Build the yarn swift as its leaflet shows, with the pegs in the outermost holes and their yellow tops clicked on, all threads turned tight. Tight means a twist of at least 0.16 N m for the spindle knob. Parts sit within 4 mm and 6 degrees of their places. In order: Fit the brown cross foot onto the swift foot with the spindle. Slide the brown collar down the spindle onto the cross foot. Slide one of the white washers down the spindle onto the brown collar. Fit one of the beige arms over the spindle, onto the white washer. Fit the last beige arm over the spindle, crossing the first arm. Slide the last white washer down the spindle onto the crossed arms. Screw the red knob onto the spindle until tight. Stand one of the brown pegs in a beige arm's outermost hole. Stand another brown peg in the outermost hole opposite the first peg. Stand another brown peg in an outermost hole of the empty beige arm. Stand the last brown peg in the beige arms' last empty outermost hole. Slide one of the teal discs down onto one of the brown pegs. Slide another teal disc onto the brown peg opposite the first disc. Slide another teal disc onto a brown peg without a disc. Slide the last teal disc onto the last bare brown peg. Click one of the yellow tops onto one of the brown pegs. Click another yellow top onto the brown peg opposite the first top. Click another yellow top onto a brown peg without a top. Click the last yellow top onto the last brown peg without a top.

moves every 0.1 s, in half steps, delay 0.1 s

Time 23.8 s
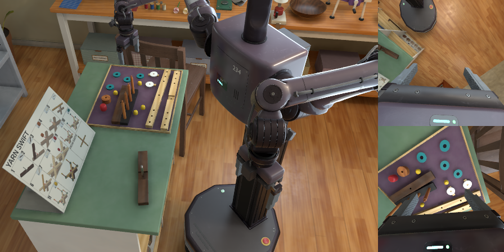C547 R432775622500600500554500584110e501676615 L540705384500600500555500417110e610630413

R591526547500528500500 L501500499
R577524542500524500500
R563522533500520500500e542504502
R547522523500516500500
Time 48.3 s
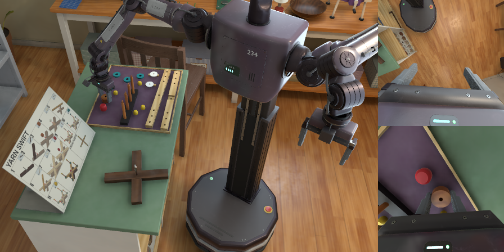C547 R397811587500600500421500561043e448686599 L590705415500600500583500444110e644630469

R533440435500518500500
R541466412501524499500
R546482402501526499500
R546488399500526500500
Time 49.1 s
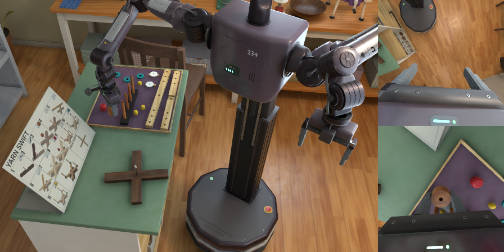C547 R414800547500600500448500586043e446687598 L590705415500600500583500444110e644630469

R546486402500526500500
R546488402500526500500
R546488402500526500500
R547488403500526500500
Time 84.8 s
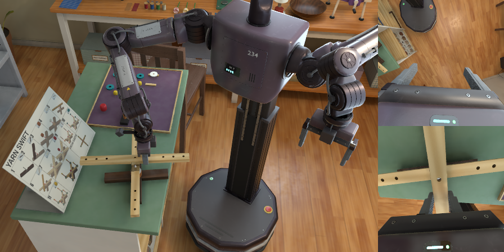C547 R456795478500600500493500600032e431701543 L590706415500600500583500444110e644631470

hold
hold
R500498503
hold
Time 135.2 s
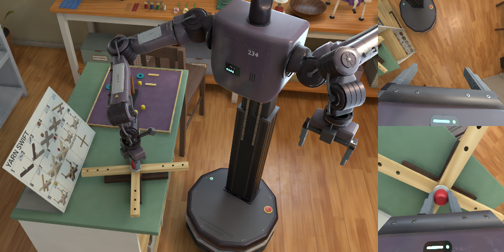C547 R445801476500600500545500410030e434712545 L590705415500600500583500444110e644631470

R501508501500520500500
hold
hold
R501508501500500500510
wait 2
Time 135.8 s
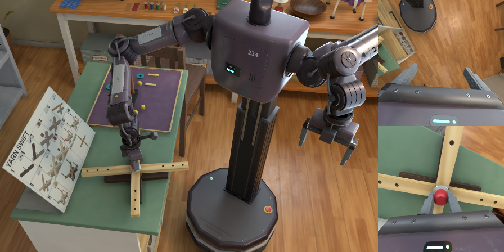C547 R445801476500600500536500407030e434713545 L590705415500600500583500444110e644631470

hold
hold
hold
R501496504499474501500
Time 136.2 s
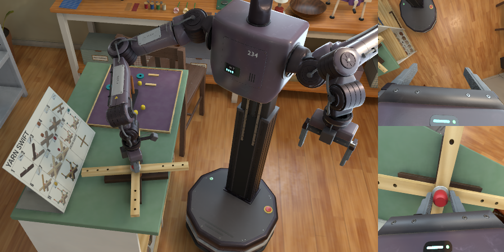C547 R445802476500600501536501407040e435713545 L590706415500600500583500444110e644631470

R501496504499430501500
R501496501500402500500e493476490
R501498499500392500500e490464485
R500498500500392500500
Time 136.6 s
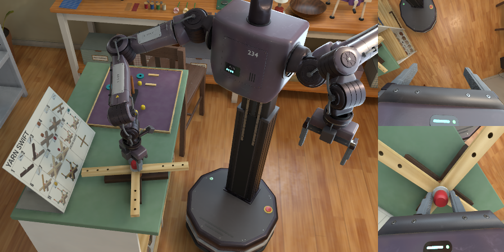C547 R445802476500600500586500449040e433708544 L590705415500600500583500444110e644631470

R500498503500392500500
R501496501500392500500
R500496503500392500500
R501498501500392500500e497484489
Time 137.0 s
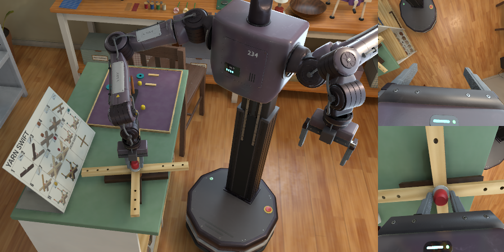C547 R445801476500600500598500519040e433706544 L590705415500600500583500444110e644631470

R501498501500390500500
R501498501500392500500
R501498501500392500500
R501498501500392500500
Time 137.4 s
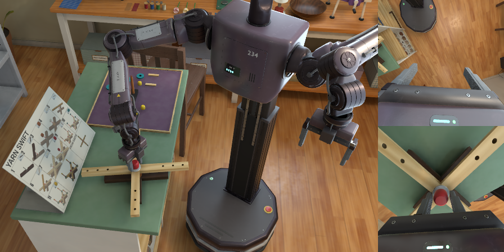C547 R445801476500600500542500591040e432703542 L590705415500600500583500444110e644631470

R501498501500392500500e498482487
R500498503500392500500
R500498503500390500500
R501498501499390499500
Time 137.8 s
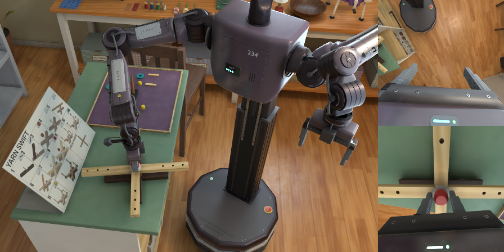C547 R445801476500600501461499592040e431699540 L590705415500600500583500444110e644631470

R501498501499392499500
R500498503499392501500
R501498501499392501500
R500500503500392500500
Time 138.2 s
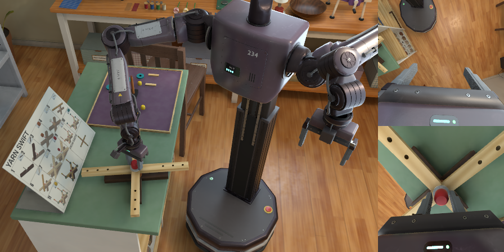C547 R445801476500600500405500533040e431697540 L590705415500600500583500444110e644631470

R500500503500392500500
R501498501500392500500
R501498501500392500500
R501498501500416500500
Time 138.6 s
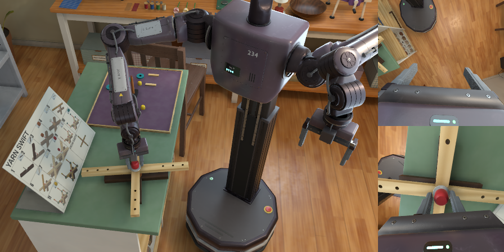C547 R445801476500600500412500452040e431694538 L590705415500600500583500444110e644631470

R501498501500460500500
hold
hold
R500500503500502500460
hold
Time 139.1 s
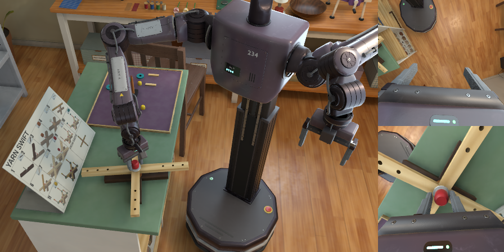C547 R445801476500600500422500437040e431693538 L590705415500600500583500444110e644631470

hold
hold
hold
hold
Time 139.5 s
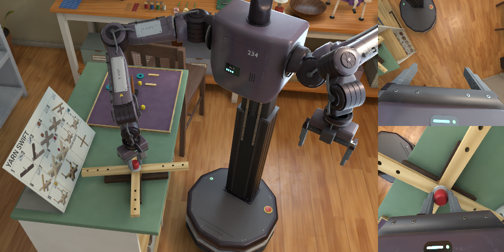C547 R445801476500600500422500438031e431693538 L590705415500600500583500444110e644631470

hold
R500502503
R500504503500524500500e501500493
R501506501500566500500
R501506501500594500500
R501506501500604500500
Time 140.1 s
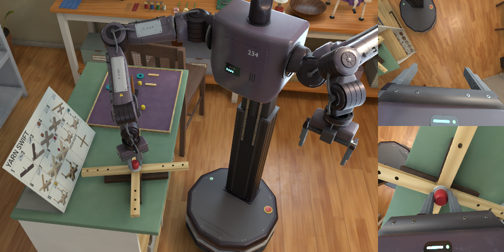C547 R445801476500600500406500466031e431695538 L590705415500600500583500444110e644631470

R503506503500606500500
R503506503500606500500
R503506503500606500500e501516504
R503506503500606500500
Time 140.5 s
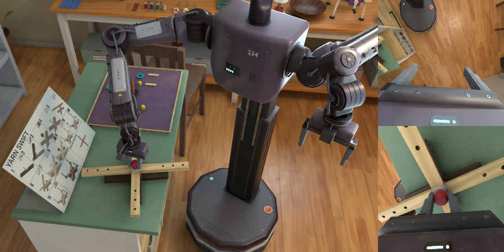C547 R445801476500600500410500544031e431698540 L590705415500600500583500444110e644631470

R503506503500604500500
R503506503500604500500
R503506503501606499500
R503506503501606499500e503512497
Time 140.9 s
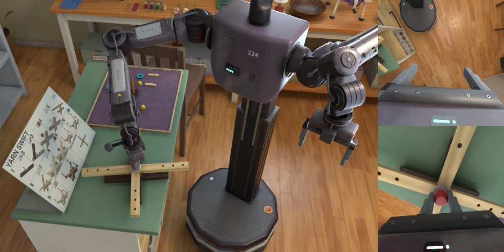C547 R445801476500600500460500591031e432701542 L590705415500600500583500444110e644631470

R503506503500606500500
R503506503500606500500
R503506503501582499500
R503506500501540499500
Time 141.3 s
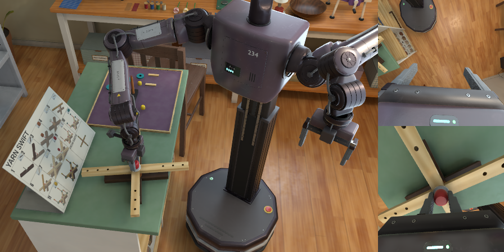C547 R445801476500600500544500590031e432704543 L590705415500600500583500444110e644631470

R501506501500512500500
hold
hold
R501506501500502500513
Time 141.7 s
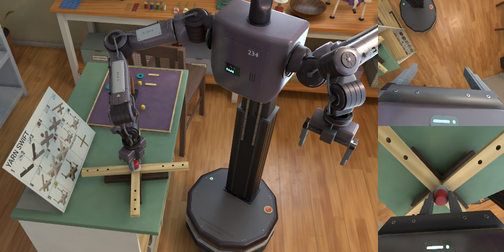C547 R445801476500600500552500585031e432704543 L590705415500600500583500444110e644631470

hold
hold
hold
hold
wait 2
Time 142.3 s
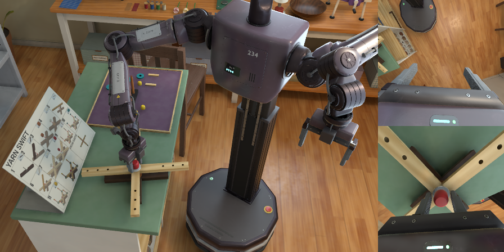C547 R445802476500600500553500585044e432705543 L590706415500600500583500444110e644631470

hold
hold
R501484501
R501468501
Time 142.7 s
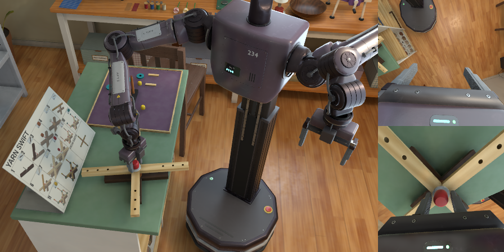C547 R445802476500600500553500585044e432705543 L590705415500600500583500444110e644631470

R501464501
R499464507
R490456533500490500500
R485452564500478500483
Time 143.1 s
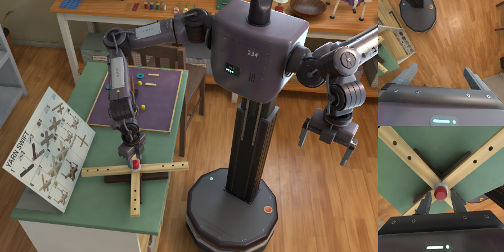C547 R445795476500600500553500585044e431702545 L590705415500600500583500444110e644631470

R478464585500472500500
R474480595500468500500
R473488596500466500500
R473488596501466499500
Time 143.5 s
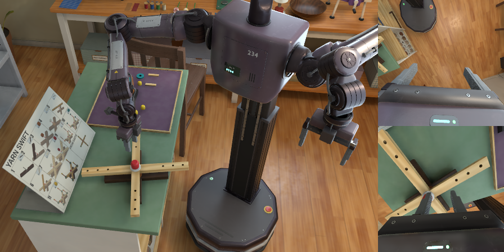C547 R439787496499600500532501595043e432695568 L590705415500600500583500444110e644631470

R474488595501466499500
R476488594500468500500
R476488596500468500500
R476488596500466500500
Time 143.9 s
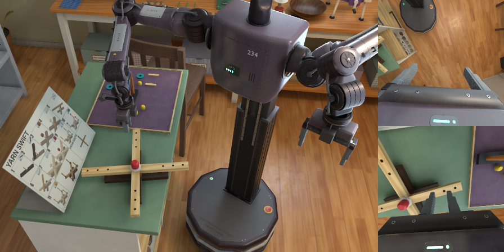C547 R434785514500600500510500600027e437691583 L590705415500600500583500444110e644631470

R474488598500466500500
R474488595500466500500e552480570
R476488591500468500500
R478490585500470500500
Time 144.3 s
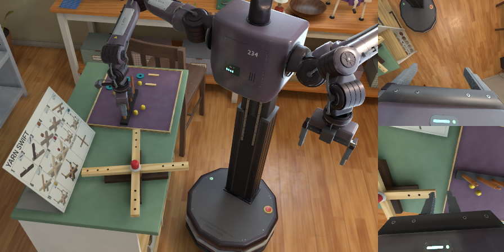C547 R429782536500600500484500599027e449684601 L590705415500600500583500444110e644630469

R482494575500474500500
R485496561500480500500
R489504543501486501500
R493508527501490501500
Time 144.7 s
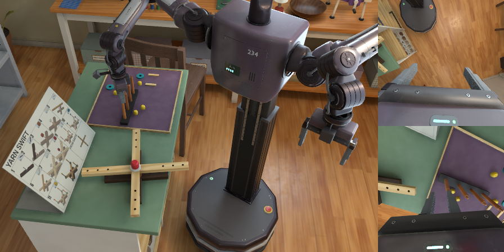C547 R424781554500600500464500593027e460680610 L590705415500600500583500444110e644630469

R499506513
R501502504500498500500
hold
hold
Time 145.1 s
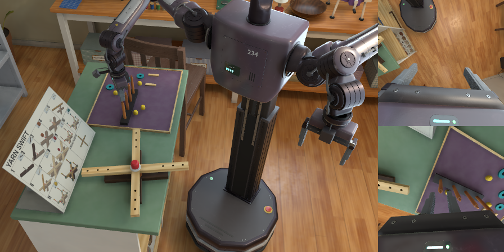C547 R423783556500600500460500592027e460679610 L590705415500600500583500444110e644630469

hold
hold
R503498500
hold
R503498500
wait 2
R503508500
R503520500
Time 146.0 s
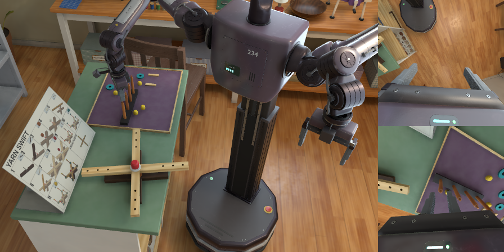C547 R423783556500600500460500592027e460680610 L590705415500600500583500444110e644630469

R503532500
R503540500
R501544501
R501542501
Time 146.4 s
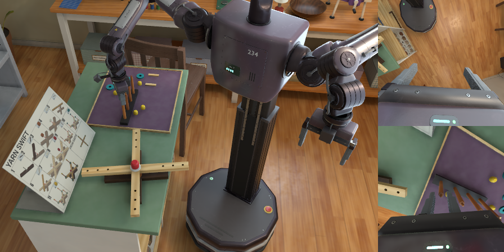C547 R423791556500600500460500592027e456681607 L590705415500600500583500444110e644630469

R503534500
R501526501
R501514501
hold
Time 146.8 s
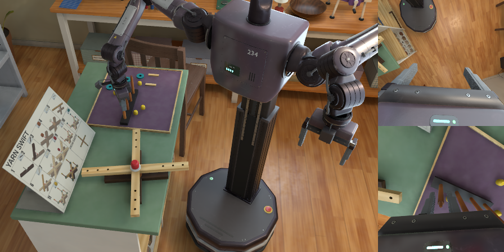C547 R423798556500600500460500592027e453682605 L590705415500600500583500444110e644630469

hold
R503496500500500500473
hold
R503498500
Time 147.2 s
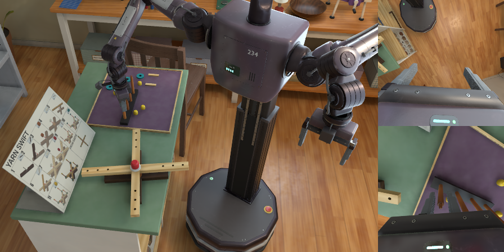C547 R423798556500600500460500592027e453682605 L590705415500600500583500444110e644630469

hold
hold
hold
hold
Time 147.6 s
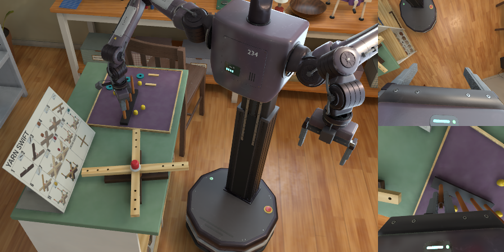C547 R423798556500600500460500592012e453682605 L590705415500600500583500444110e644630469

hold
R501478501e511502511
R501456496
R493448468500488500500
R484450437500476500500
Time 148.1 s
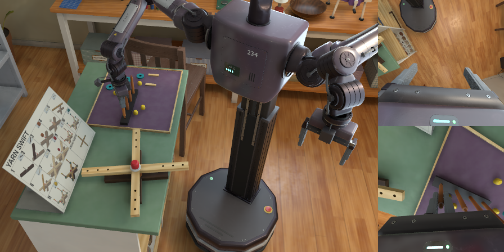C547 R423792555500600500459500591012e456682607 L590705415500600500583500444110e644631469

R476464413500470500500
R472480403500466500500
R472488400500464500500
R473488401500464500500
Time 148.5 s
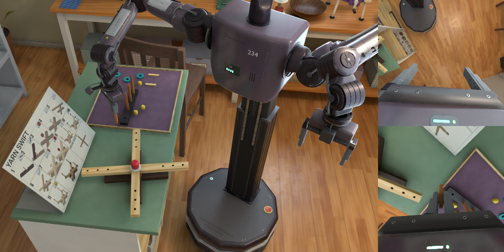C547 R416785532500600500435500576012e444687594 L590705415500600500583500444110e644630469

R475488403500464500500
R475488403500464503500
R473488401500464503500e462514407
R473488401500466500500e469510403
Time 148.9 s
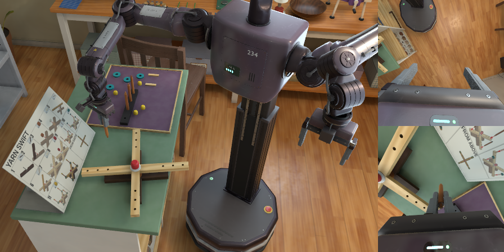C547 R409783510500600500417500555012e434692575 L590705415500600500583500444110e644631470

R472486400499466501500
R475488403499464501500
R476488407500466500500e490496395
R478490411500468500500e496480390
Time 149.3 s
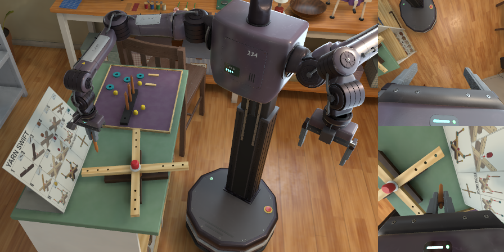C547 R403781488501600500405501531012e430693553 L590705415500600500583500444110e644631470

R479492424499472501500e503474405
R484494439499478501500e509474419
R488502458499484501500e511484438
R493510473499490501500e507496453
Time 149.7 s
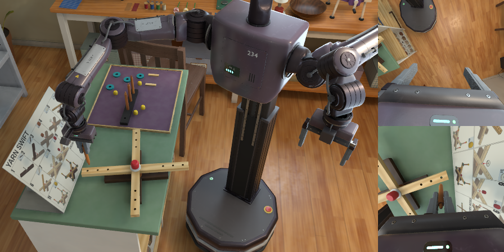C547 R398780475501600500401501515012e431688539 L590705415500600500583500444110e644631470

R497510489499494501500
hold
hold
hold
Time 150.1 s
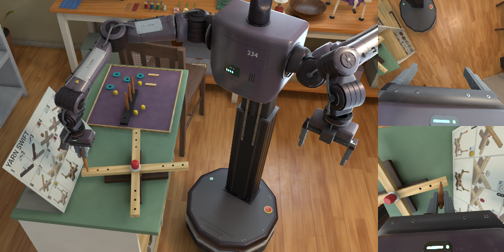C547 R398782472500600500401500511012e432688534 L590705415500600500583500444110e644631470

R501502499
R500506497
R501512499
R501516501
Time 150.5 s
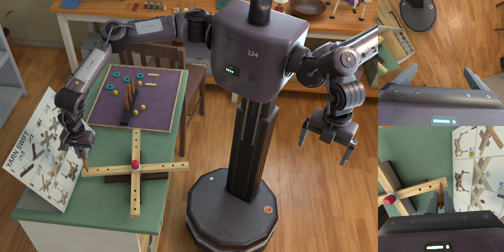C547 R397783471500600499401500511012e432688533 L590705415500600500583500444110e644631470

R501516504
R503514503
R501514501
R501512501
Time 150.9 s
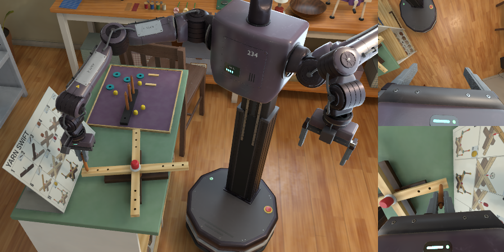C547 R397787472500600499401500511012e432690532 L590705415500600500583500444110e644631470

hold
hold
hold
R503498503500500500513
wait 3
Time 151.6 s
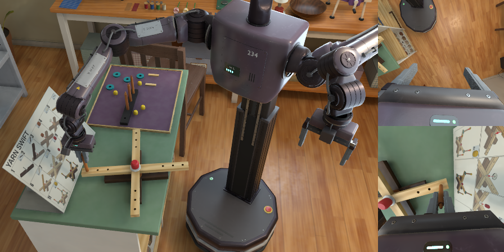C547 R397788472500600500401500511012e432691531 L590705415500600500583500444110e644631470

hold
hold
hold
hold
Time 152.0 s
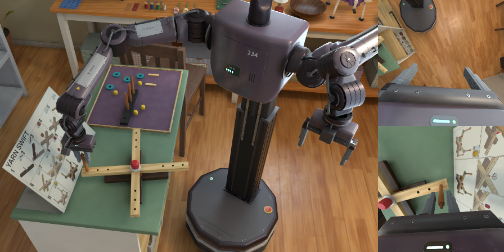C547 R397788472500600500401500511025e432691531 L590705415500600500583500444110e644631470

R501474501
R501450501
R503440503
R504442510501502501500
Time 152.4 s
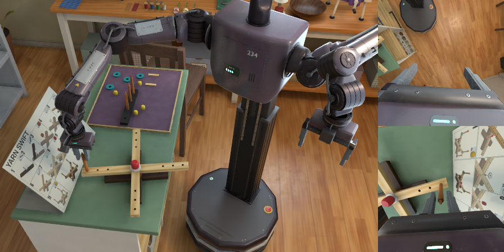C547 R397782472500600500401500511025e432687534 L590705415500600500583500444110e644631470

R510448538500512500500e492468543
R519460572500522500503e490466576
R527482596501528499500e493482593
R529500604501530499500
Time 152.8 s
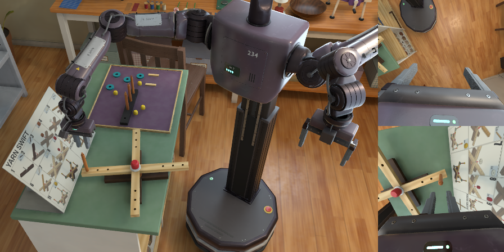C547 R400772482499600500403499523025e430681550 L590706415500600500583500444110e644631470

R529508604500532500500
R528510603500532500500
R529510604501530499500
R531508603501530499500
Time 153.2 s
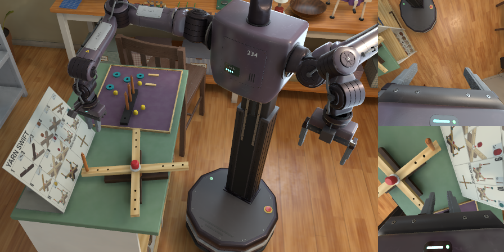C547 R407774505500600500411500545028e433685574 L590705415500600500583500444110e644631470

R529508601500532500500
R529508604500532500500
R529508604500530500500
R531508603500530500500
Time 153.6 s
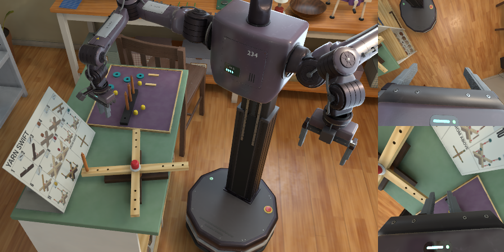C547 R413776528500600500425500566028e445690595 L590705415500600500583500444110e644631470

R531508603501530499500e565500577
R529508601501530499500e564480566
R528508600500530500500e566464559 Le500496494
R528508594500530500500e564456549 Le500502497
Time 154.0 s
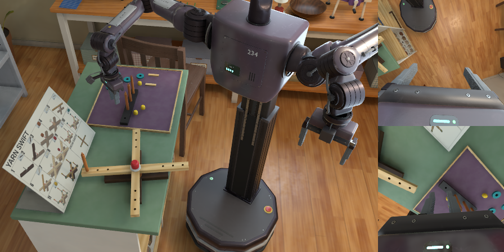C547 R419778548500600500440500580028e456689608 L590705415500600500583500444110e644630469

R525508583500526500500e556468535
R519508566500520500500e548486528
R513512547500514500500e534496519
R509516531500508500500
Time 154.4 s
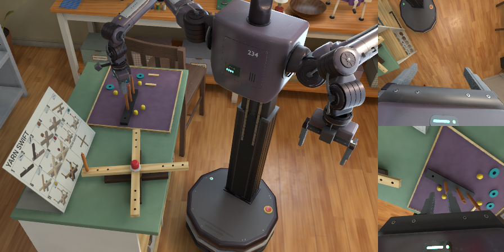C547 R424780567500600500457500590028e470683617 L590705415500600500583500444110e644631469

R504510516500504500500
R503502506
hold
hold
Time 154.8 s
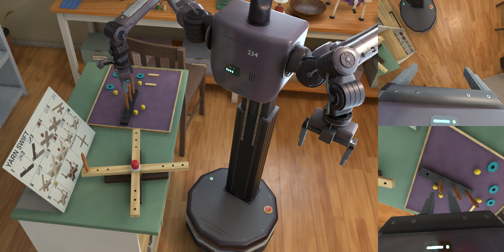C547 R425782571500600500460500592028e472682618 L590705415500600500583500444110e644631469

R503510503
R503522503
R501532501
R501540501
